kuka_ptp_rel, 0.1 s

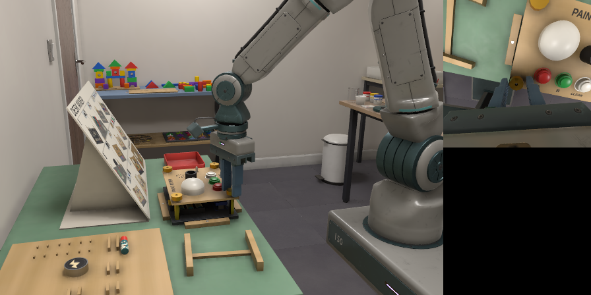R joints -12 14 -40 127 13 44 -54, 400 -151 74, 0 0 -100, 29 -96 0, 31. Torso joints 433. Base. Camera 640 666 423, -25 -93 -29, -97 26 0

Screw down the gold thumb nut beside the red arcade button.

PTP_REL {A1 2.43, A2 -0.32, A3 2.75, A4 -0.05, A5 -1.03, A6 -0.11, A7 -11.99}
